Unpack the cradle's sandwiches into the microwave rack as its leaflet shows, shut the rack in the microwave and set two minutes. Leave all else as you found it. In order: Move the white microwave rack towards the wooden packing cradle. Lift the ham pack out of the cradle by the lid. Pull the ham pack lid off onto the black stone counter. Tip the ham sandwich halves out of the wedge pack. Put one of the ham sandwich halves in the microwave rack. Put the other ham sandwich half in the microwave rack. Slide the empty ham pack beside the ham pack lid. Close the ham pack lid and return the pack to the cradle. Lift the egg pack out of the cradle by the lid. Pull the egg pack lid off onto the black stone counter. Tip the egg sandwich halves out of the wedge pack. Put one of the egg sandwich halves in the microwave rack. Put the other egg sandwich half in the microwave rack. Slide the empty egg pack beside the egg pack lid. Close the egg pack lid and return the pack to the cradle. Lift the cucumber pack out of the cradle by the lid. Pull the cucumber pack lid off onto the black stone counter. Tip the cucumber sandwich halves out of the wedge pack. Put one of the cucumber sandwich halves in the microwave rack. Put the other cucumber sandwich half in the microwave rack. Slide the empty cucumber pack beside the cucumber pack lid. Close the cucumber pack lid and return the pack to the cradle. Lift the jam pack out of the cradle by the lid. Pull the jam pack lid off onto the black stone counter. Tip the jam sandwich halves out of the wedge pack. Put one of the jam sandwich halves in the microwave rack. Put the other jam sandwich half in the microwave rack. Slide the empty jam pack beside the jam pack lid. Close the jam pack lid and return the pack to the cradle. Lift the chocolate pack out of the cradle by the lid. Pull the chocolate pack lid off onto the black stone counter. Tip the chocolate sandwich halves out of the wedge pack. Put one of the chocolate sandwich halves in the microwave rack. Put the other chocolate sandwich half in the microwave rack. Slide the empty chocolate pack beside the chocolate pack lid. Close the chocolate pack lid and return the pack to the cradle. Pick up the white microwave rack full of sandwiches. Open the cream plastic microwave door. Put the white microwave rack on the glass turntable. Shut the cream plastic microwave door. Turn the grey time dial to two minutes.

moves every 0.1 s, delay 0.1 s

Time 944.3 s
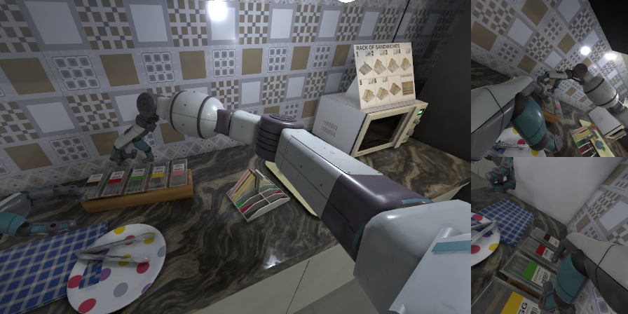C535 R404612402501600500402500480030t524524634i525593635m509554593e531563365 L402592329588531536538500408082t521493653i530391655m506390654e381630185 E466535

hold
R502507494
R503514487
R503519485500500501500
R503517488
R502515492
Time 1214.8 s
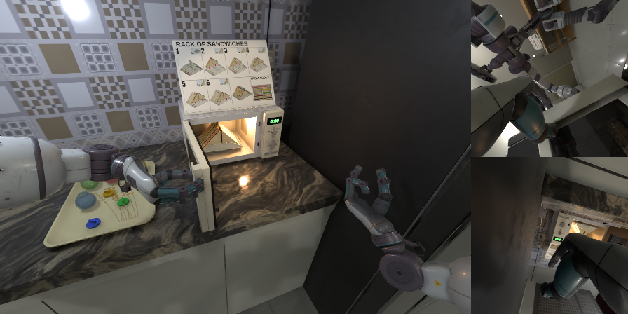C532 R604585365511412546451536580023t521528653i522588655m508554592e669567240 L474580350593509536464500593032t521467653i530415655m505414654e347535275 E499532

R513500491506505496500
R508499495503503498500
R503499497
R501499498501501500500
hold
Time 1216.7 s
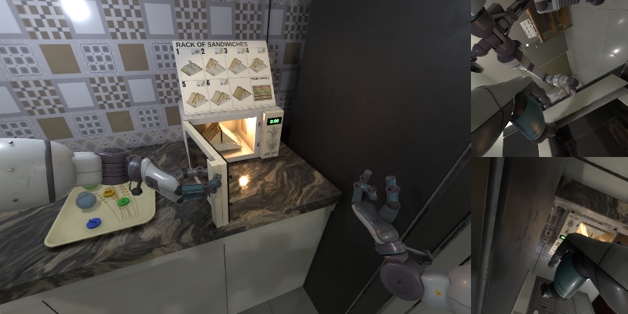C532 R605585360508407537462531587023t521528653i522588655m508554592e669569241 L487581355586509550449500586032t521466652i530414655m505413654e350536279 E499532

R486500496 L542499524500480500500
R489500497e498501506 L541499526501480500500
R492499498 L539499529501480500500
R493499499 L537499532500481500500
L534499534500481500500
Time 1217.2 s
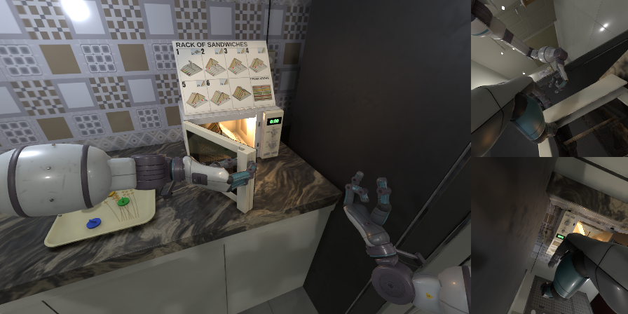C532 R598585358508407537462531587023t521528653i522588655m508554592e667571243 L508581370565509575424500566032t521466652i530413655m505413654e358547291 E499532

R499500499 L532499536500480500500
L529499538501480500500
L527499540501480499500
L524499542501480499500
L521499544500480500500
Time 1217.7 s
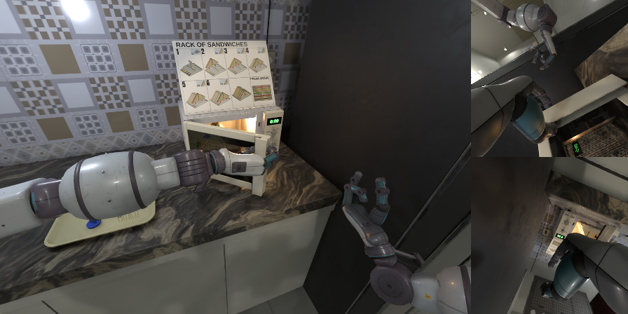C532 R597585358508407537462531587023t521528653i522588655m508554592e667571243 L523581390539509592408500539032t521466652i529413655m505412654e376572303 E499532

L518499545500480500500
L515499546501480500500t504462484i500524493m501511498
L512500547501479500500
L509500548501479500500
L505500547500480500500
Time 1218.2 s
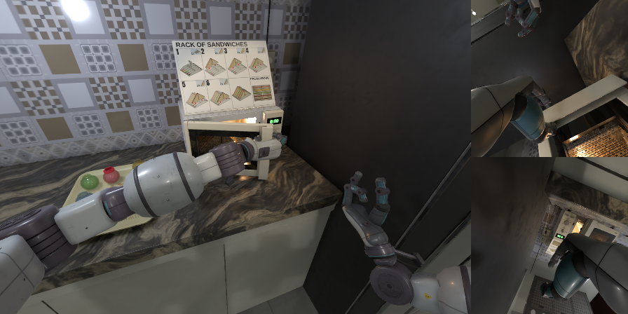C532 R597585358508407537462531587023t521528653i522588655m508554592e667571243 L531581414507509599400500507032t521465652i530413655m506412655e401590312 E499532

L502500544500482500500
L500500540500483500500
L498500535500485500500
L498500526500488501500
L497500518500491501500
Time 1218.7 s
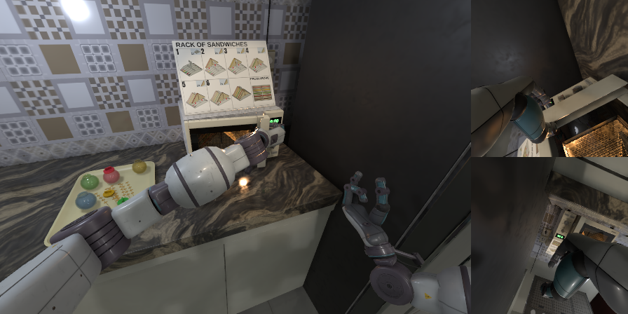C532 R597585358508407537462531587023t521528653i522588655m508554592e667571243 L531581436480509597402501479032t521465652i530412655m506412655e424595317 E499532

L497500513500493500500
L497500511500494500500
L498500509500494500500
L500500504500495500500t504467488i499529491m500515494
L499500503
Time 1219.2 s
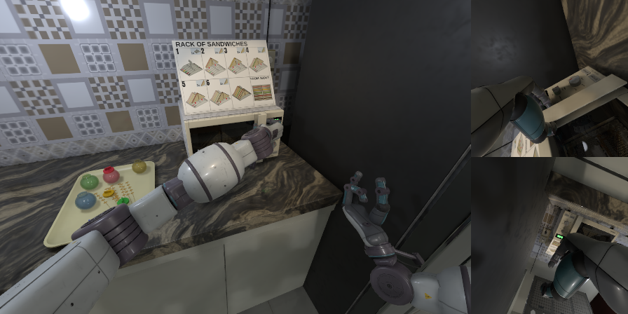C532 R597586358508407537462531587023t521528653i522588655m508554592e667571243 L530581444469509595405501469032t521464652i530412655m506411655e433595319 E499532

hold
Lt505465487i500526492
Lt505464486m501512497
hold
hold
R499501501
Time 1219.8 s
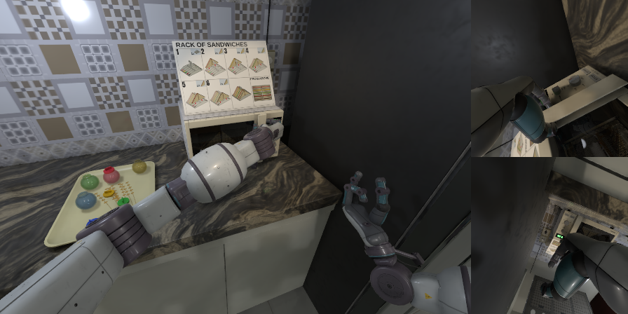C532 R597585358508407537461531587023t521528653i522588655m508554592e667571243 L530581445468509594405500468032t521466652i530413655m506413654e434595319 E499532

hold
hold
R499500501
hold
hold
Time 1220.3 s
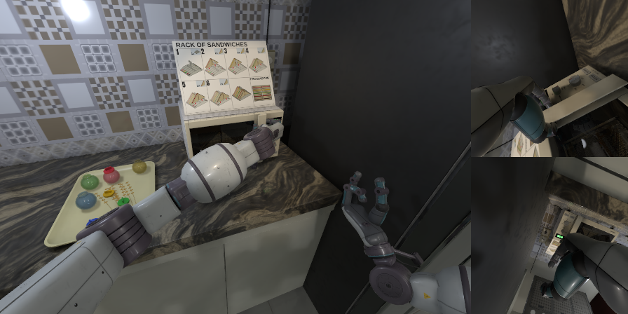C532 R597586359508407537461531587023t521528653i522588655m508554592e667572244 L530581445468508594405501468032t521466652i530413655m506413654e434595319 E499532

Rt500497500i499503500 Lt502481495i500513497m500506499
Rt500496500i499504500 Lt500499500i500501500m500501500
Rt500496500i499504500 Lt500501500i500499500m500499500
hold
Lt500500499i500500499m500499500
Lt500501500i500500499m500499500
Lt500505500i500496500m500495501
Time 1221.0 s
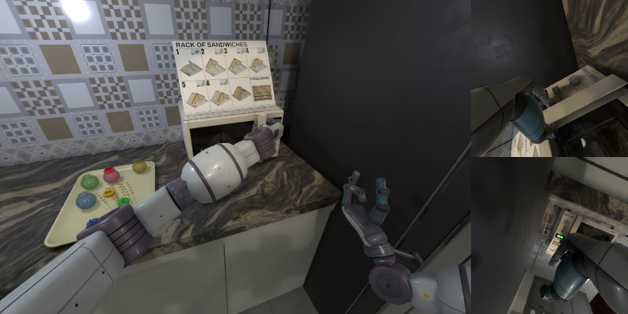C532 R597586359508407537461531587029t521524653i522592655m508554593e667572244 L530581445467509594406500467037t521468652i530411655m506411654e434595319 E499532

Lt500511501i500493500m500490501
Lt500512501i500490500m500486501
R500500500 Li500495500m500484501
Lt501503500i500499500m500485502
L500500503i500502500m500489502
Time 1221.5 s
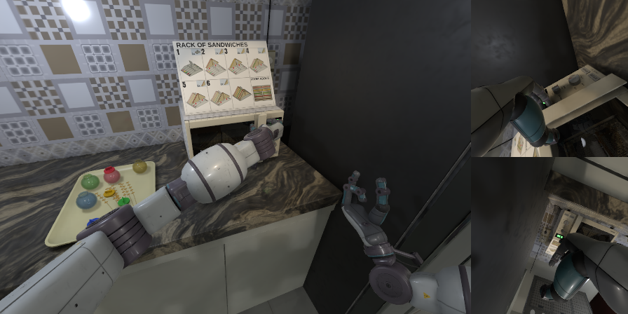C532 R597585359508407537462531587029t521523653i522592655m508554593e667572244 L530581445467508594406501467059t521480653i530401655m506400653e434596319 E499532

L501500498i500502500
L504500488
L506500476m500500501
L506498465500501500500m500507500
R499500503500501498500 L494495462499504500500m500509499
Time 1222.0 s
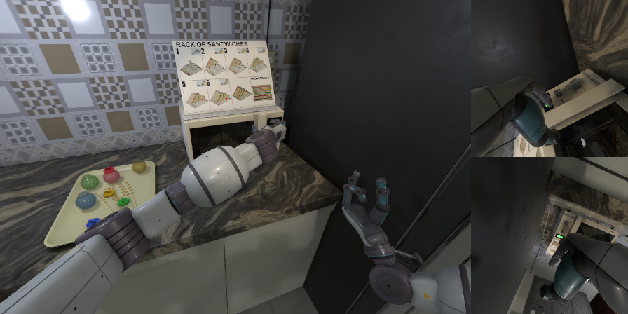C532 R597586358508407537461531587029t521523653i522592655m508554593e667572243 L532581438467509594406500467061t522480653i530404655m506393655e434597318 E499532

R496500511499503495500 L476490465499507500500m500508499e453498491
R492501521498506491500 L460487470499508500500m500506499
R489502529497509487500 L452486474498509500500
R488503534497511484500 L451485475498510500500m500502500
R489502535496511483500 L452483474498510500500
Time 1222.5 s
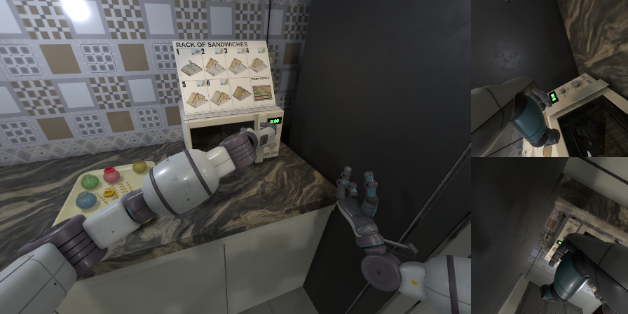C532 R594586368498408539475538589030t521523653i522592655m508554593e666574247 L517575421480511597402500479056t522480653i530404655m506403654e411597312 E499532

R489502534496511483500 L452484474498510500500
R488503533495511484500e490506521 L451483474498510500500
R485504534494511484500 L451485474498510500500
R485504534494511484500 L451484475498511500500e437458466
R484506533493510484500 L451484475498511500500e440453463
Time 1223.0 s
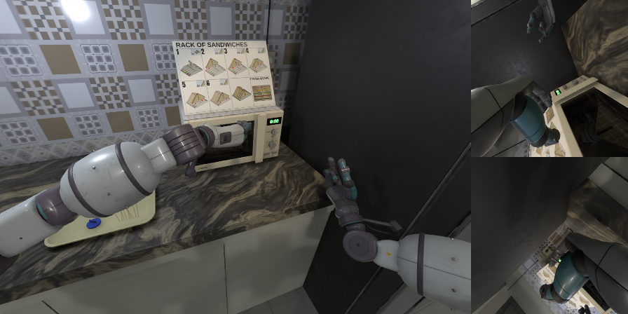C532 R586588386480415548506548588030t521523653i522592655m508554593e660579258 L494568408497513599400499497055t522480653i530404655m506404654e378584300 E499532

R484508532492510484500 L451483475498510500500e443448459
R483508530492510485500 L455484475498510500500e450447458
R484508526492509487500 L458486478498509500500e459449460
R484508524492508489500 L462488481498509500500e467456462
R484509526491509488500 L469489484498507499500e475458468
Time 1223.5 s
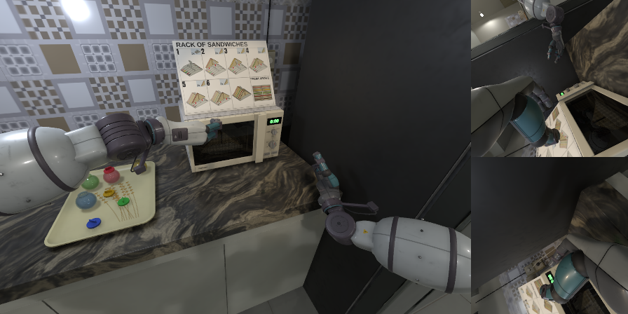C532 R578592402468428562533553578030t521523653i522592655m508554593e654582269 L472560396513516598401499514055t522480653i530404655m506404654e351560280 E499532

R482510529490510486500 L476491488498505499500e482459475
R480511531490510486500 L484495493499503500500e489467484
R479510532490510486500 L490496497499502500500e494480490
R479512531490510485500 L496499499e498491496
R479509531490510485500
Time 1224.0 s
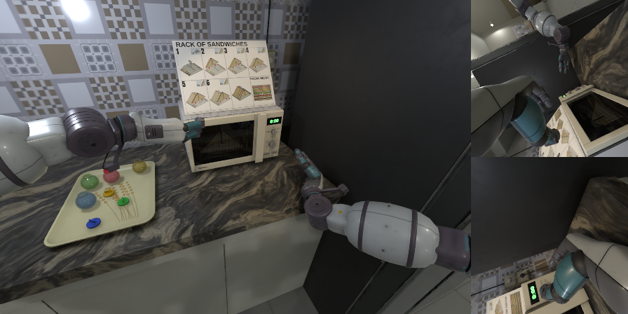C532 R568598418465448578558553561030t521523653i522593655m508554593e644584282 L462557391520517596402500520055t522480653i530404655m506404654e343545269 E499532

R479512530489511486500 L500501500500500500500
R478510531490511486500
R478510531490510485500
R478510531490510486500
R482509525491509489500
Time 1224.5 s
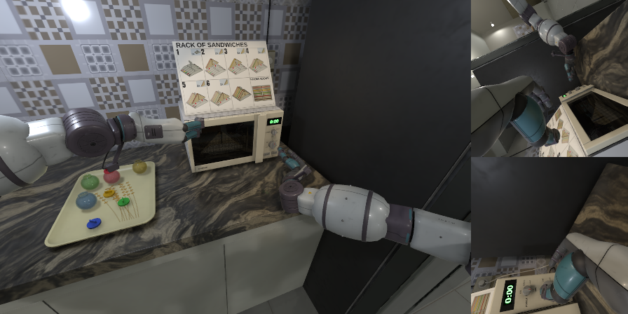C532 R557605434469472591580544541030t521523653i522593655m508554593e629584299 L462558391520517596402500520055t522480653i530404655m506404654e343544268 E499532

R487506518494506492500
R494503510496504495500
R497501505498502497500
R498500502499501499500
hold
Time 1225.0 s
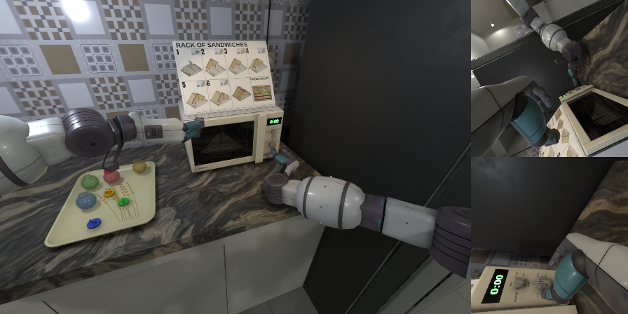C532 R553608441474482595588537530030t521523653i522593655m508554593e618584307 L462558391520517596402500520055t522480653i530404655m506404654e343544268 E499532

R500500500
hold
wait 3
L501501500
hold
hold
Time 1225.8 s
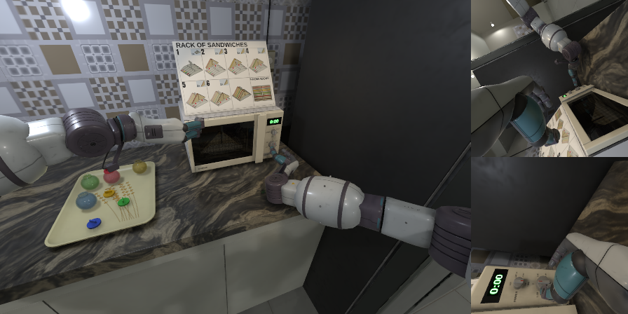C532 R553608441475482595588537530030t521523653i522593655m508554593e618584307 L463558391520517596402500520055t522480653i530404655m506404654e343544268 E499532

hold
R495498509e492496508
R490496517
R489496520500501500500
R492498516
